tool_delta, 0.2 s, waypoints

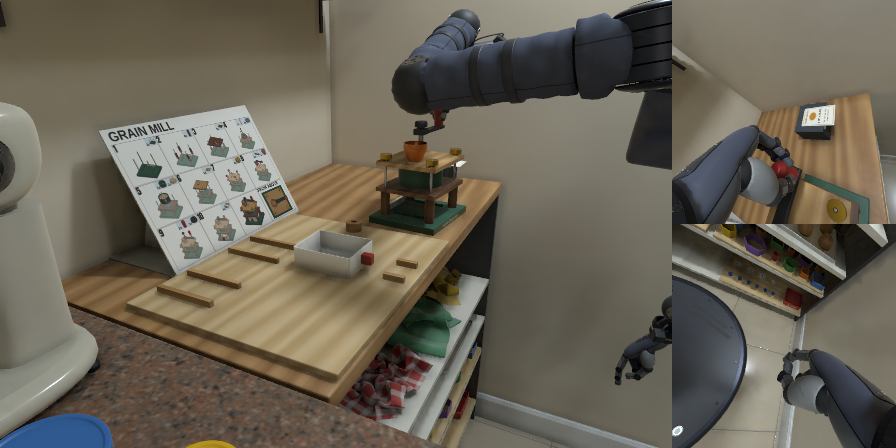R 780 821 1004, 24 93 -28, -60 37 71, 0, tips 32 78 95, 29 110 121, 5 40 64, -10 37 59, -22 37 54. L 257 167 1204, -3 100 0, 19 0 -98, 11, tips 15 -34 123, 23 -57 124, 6 -62 125, -10 -43 56, -22 -42 51. Camera 1308, 0 35 94, 100 1 0

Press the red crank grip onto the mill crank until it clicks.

R500500500t501500500i500500500m500500500r500500500l500500500 L500501494500500500489t497490497i499501499m500512495r500501500l500500500
